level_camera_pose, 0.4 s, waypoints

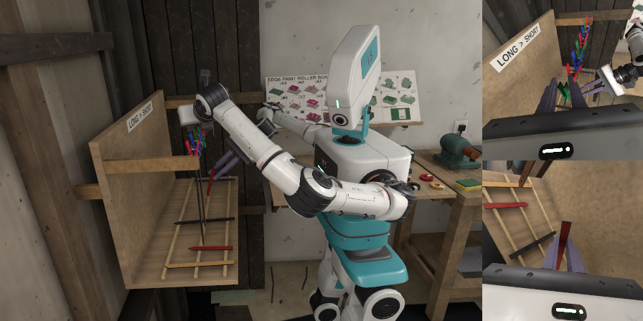R -124 495 1040, -77 60 -22, -61 -59 53, 17. L -154 269 916, -32 48 82, 93 -1 37, 26. Base. Camera 1658, -2 39 92, 100 5 0
R469624510423560478439441553017 L462567479468548582593499537026 B500500500

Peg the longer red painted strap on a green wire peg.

R468610487415551492479480596000 L461568479468549581593500537012
